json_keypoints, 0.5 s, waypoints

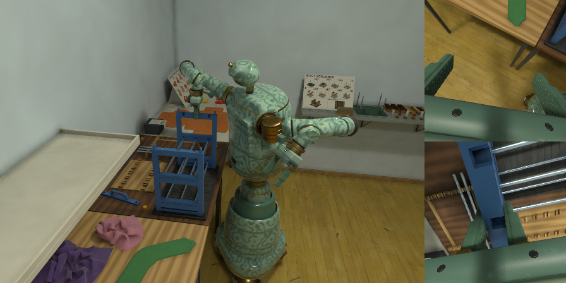R 321 -147 331, 0 0 -100, 49 87 0, 24. L 243 526 343, 63 0 -78, -18 -97 -15, 110. Base. Camera 819 1394 1004, -32 -83 -46, -94 35 2
{"right": {"points": [320.9, -147.1, 450.7, 310.4, -165.9, 330.6, 331.8, -127.7, 330.8]}, "left": {"points": [167.4, 525.9, 435.6, 231.4, 462.9, 332.8, 254.9, 589.3, 352.2]}, "base": [0.0, 0.0, 0.000]}

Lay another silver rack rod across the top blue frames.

{"right": {"points": [322.0, -145.8, 451.1, 307.7, -170.5, 331.3, 335.0, -121.8, 331.0]}, "base": [0.0, -0.2, 0.000]}
